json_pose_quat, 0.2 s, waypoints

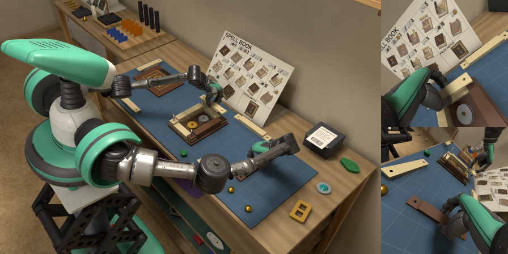R 567 -353 26, 0 0 -100, 1 100 0, 26, tips 15 26 124, 24 67 125, 6 67 125, -9 40 64, -21 39 58. L 633 -12 89, -1 3 -100, -100 -1 1, 26, tips 15 -26 125, 24 -66 125, 6 -67 125, -10 -40 63, -21 -39 57. Base. Camera -193 -859 1081, 46 56 -70, 77 -63 0
{"right": {"position": [0.567, -0.353, 0.026], "rotation": [0.000, 0.007, 1.000, -0.002], "gripper": 0.026, "thumb": [0.015, 0.026, 0.124], "index": [0.024, 0.067, 0.125], "middle": [0.006, 0.067, 0.125], "ring": [-0.009, 0.040, 0.064], "little": [-0.021, 0.039, 0.058]}, "left": {"position": [0.633, -0.012, 0.089], "rotation": [0.007, -0.709, 0.705, 0.012], "gripper": 0.026, "thumb": [0.015, -0.026, 0.125], "index": [0.024, -0.066, 0.125], "middle": [0.006, -0.067, 0.125], "ring": [-0.010, -0.040, 0.063], "little": [-0.021, -0.039, 0.057]}, "base": [0.000, 0.000, 0.000]}

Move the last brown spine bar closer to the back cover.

{"right": {"position": [0.567, -0.352, 0.025], "rotation": [0.003, 0.007, 1.000, 0.001], "gripper": 0.024, "thumb": [0.015, 0.028, 0.125], "index": [0.023, 0.067, 0.125], "middle": [0.006, 0.067, 0.124], "ring": [-0.010, 0.040, 0.065]}, "left": {"position": [0.633, -0.012, 0.087], "rotation": [0.003, -0.711, 0.703, 0.005], "gripper": 0.023, "thumb": [0.016, -0.028, 0.124], "ring": [-0.010, -0.040, 0.065]}, "base": [0.000, 0.000, -0.001]}
